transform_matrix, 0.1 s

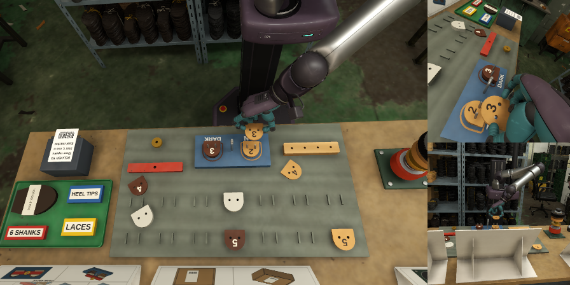R 421 -80 962, 25 1 -97, -12 -99 -4, 30, tips 16 15 109, 16 77 108, 6 45 64, -10 43 57, -22 42 52. Base. Camera 743 -155 1634, -39 -6 -92, 0 100 -7
matrix: 0.961 -0.123 0.248 0.421 -0.130 -0.992 0.011 -0.080 0.245 -0.043 -0.969 0.962; gripper: 0.030; thumb: 0.016 0.015 0.109; index: 0.016 0.077 0.108; middle: 0.006 0.045 0.064; ring: -0.010 0.043 0.057; little: -0.022 0.042 0.052
base: 0.000 0.000 0.000

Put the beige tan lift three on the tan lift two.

matrix: 0.946 -0.127 0.299 0.447 -0.160 -0.983 0.089 -0.088 0.283 -0.132 -0.950 0.942; gripper: 0.015; thumb: 0.017 0.030 0.105; index: 0.018 0.064 0.103; little: -0.021 0.042 0.052
